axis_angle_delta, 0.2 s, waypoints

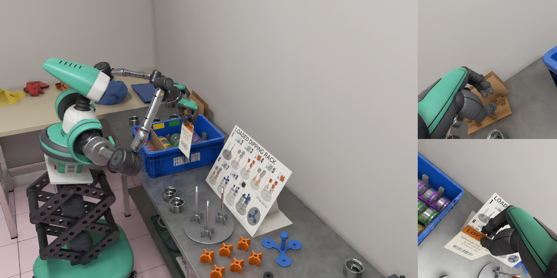R 463 -379 324, 0 -2 -100, 100 1 0, 0, tips 15 40 124, 24 51 126, 6 52 126, -10 43 56, -22 42 51. L 667 163 172, 28 1 -96, -96 1 -28, 18, tips 15 -30 125, 23 -63 126, 6 -63 125, -10 -40 66, -22 -39 60. Base. Camera -106 -1726 1059, 39 78 -49, 90 -44 1

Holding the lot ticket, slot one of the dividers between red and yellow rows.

right position: 0.0 0.0 0.0; thumb: 0.3 1.9 -0.8; index: -0.3 -0.9 -0.4; middle: 0.0 -0.8 -0.4; ring: 0.0 -0.1 0.0; little: 0.1 0.0 0.1
left position: 8.0 8.5 -1.0; rotation: -0.20 -0.81 -0.56 1.8; gripper: 1.8; thumb: 0.0 0.0 0.0; index: 0.0 -0.1 0.0; ring: 0.0 0.1 -0.1; little: 0.1 0.0 -0.1
base: 0.0 -0.1 0.0
